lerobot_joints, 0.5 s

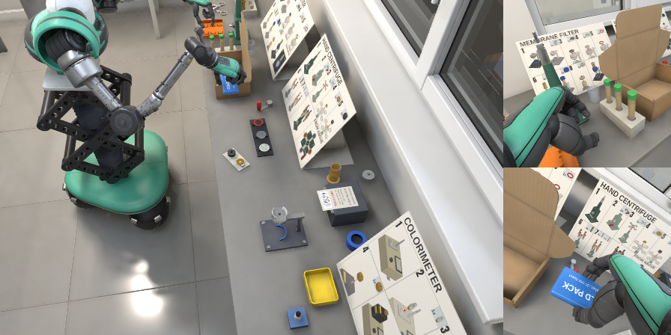R joints 41 37 -12 109 41 -90 27, 562 -242 941, 0 17 -99, 100 0 0, 51, tips 15 14 124, 24 80 125, 6 80 125, -10 43 56, -22 41 51. L joints 8 44 4 110 73 -53 1, 523 248 869, 15 -51 -85, -94 18 -28, 17, tips 15 -24 124, 15 -69 125, 6 -44 74, -10 -40 66, -22 -39 59. Torso joints 219. Base. Camera 463 -1426 1933, 9 61 -78, 99 -16 -1
{"right_j1.pos": 40.5, "right_j2.pos": 36.6, "right_j3.pos": -12.2, "right_j4.pos": 109.0, "right_j5.pos": 41.0, "right_j6.pos": -90.2, "right_j7.pos": 26.9, "right_grip.pos": 53, "right_thumb_x.pos": 15.0, "right_thumb_y.pos": 13.9, "right_thumb_z.pos": 124.2, "right_index_x.pos": 23.9, "right_index_y.pos": 79.8, "right_index_z.pos": 125.3, "right_middle_x.pos": 6.5, "right_middle_y.pos": 79.8, "right_middle_z.pos": 125.2, "right_ring_x.pos": -9.9, "right_ring_y.pos": 42.9, "right_ring_z.pos": 55.9, "right_little_x.pos": -21.8, "right_little_y.pos": 41.4, "right_little_z.pos": 51.2, "left_j1.pos": 8.2, "left_j2.pos": 43.8, "left_j3.pos": 3.7, "left_j4.pos": 110.4, "left_j5.pos": 73.4, "left_j6.pos": -52.8, "left_j7.pos": 1.2, "left_grip.pos": 18, "left_thumb_x.pos": 15.2, "left_thumb_y.pos": -24.2, "left_thumb_z.pos": 124.2, "left_index_x.pos": 15.2, "left_index_y.pos": -69.2, "left_index_z.pos": 125.1, "left_middle_x.pos": 6.0, "left_middle_y.pos": -43.8, "left_middle_z.pos": 74.5, "left_ring_x.pos": -10.3, "left_ring_y.pos": -40.2, "left_ring_z.pos": 66.4, "left_little_x.pos": -21.8, "left_little_y.pos": -38.5, "left_little_z.pos": 59.3, "t1.pos": 219.1, "forward.pos": 0.0, "left.pos": 0.0, "turn_left.pos": 0.0}

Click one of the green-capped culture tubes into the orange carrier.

{"right_j1.pos": 40.6, "right_j2.pos": 36.6, "right_j3.pos": -12.2, "right_j4.pos": 109.0, "right_j5.pos": 41.0, "right_j6.pos": -90.2, "right_j7.pos": 26.9, "right_grip.pos": 38, "right_thumb_x.pos": 15.6, "right_thumb_y.pos": 31.9, "right_thumb_z.pos": 121.2, "right_index_x.pos": 23.4, "right_index_y.pos": 71.1, "right_index_z.pos": 124.6, "right_middle_x.pos": 6.4, "right_middle_y.pos": 69.3, "right_middle_z.pos": 123.2, "right_ring_x.pos": -10.0, "right_ring_y.pos": 43.2, "right_ring_z.pos": 55.8, "right_little_x.pos": -21.1, "right_little_y.pos": 40.6, "right_little_z.pos": 51.9, "left_j1.pos": 1.5, "left_j2.pos": 34.0, "left_j3.pos": 4.1, "left_j4.pos": 122.4, "left_j5.pos": 44.4, "left_j6.pos": -51.8, "left_j7.pos": 34.5, "left_grip.pos": 18, "left_thumb_x.pos": 15.4, "left_thumb_y.pos": -24.0, "left_thumb_z.pos": 124.2, "left_index_x.pos": 15.6, "left_index_y.pos": -69.3, "left_index_z.pos": 125.0, "left_middle_x.pos": 5.9, "left_middle_y.pos": -43.8, "left_middle_z.pos": 74.6, "left_ring_x.pos": -10.4, "left_ring_y.pos": -40.3, "left_ring_z.pos": 66.6, "left_little_x.pos": -21.5, "left_little_y.pos": -38.5, "left_little_z.pos": 59.3, "t1.pos": 219.1, "forward.pos": 0.0, "left.pos": 0.0, "turn_left.pos": 0.0}
